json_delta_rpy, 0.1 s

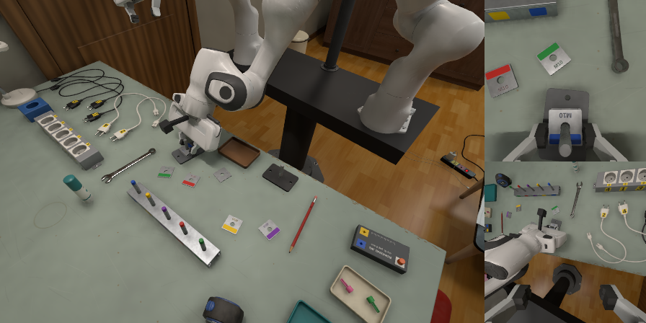R 620 -183 330, 25 37 -90, 24 -92 -31, 80. L 689 12 30, 50 0 -86, 0 -100 0, 39. Camera 919 492 539, -45 -47 -76, -71 70 -1

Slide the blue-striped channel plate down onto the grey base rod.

{"left": {"position": {"x": 0.1, "y": -0.2, "z": -1.8}, "grip": 0.37}}
